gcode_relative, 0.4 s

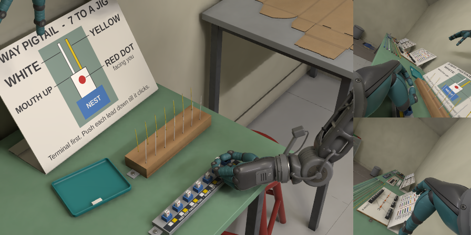R 517 -79 404, 40 7 -91, 90 15 41, 96, tips 15 -12 123, 21 106 124, 4 106 125, -13 107 122. L 204 156 48, 23 -95 -22, -97 -22 -10, 0, tips 18 -35 107, 19 -55 108, 6 -45 63, -10 -42 56. Base. Camera 830 818 941, -47 -61 -64, -79 62 -1

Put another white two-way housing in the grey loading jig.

T2 G91 G1 X1.6 Y0.1 Z-4.6 A0.0 B0.0 C0.0 S0.0
